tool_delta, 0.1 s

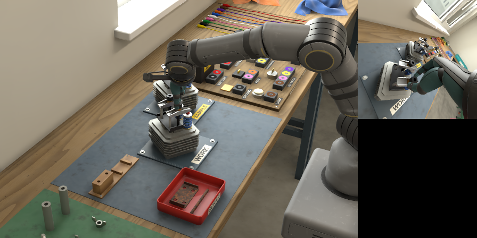R 11 728 1174, 0 100 0, 10 0 99, 11, tips 15 23 104, 13 55 106, 6 38 53. Base. Camera 887, 1 55 83, 100 -2 0

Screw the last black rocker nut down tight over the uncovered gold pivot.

R499499500500500433506t498497501i500504499m500499504 B500500500
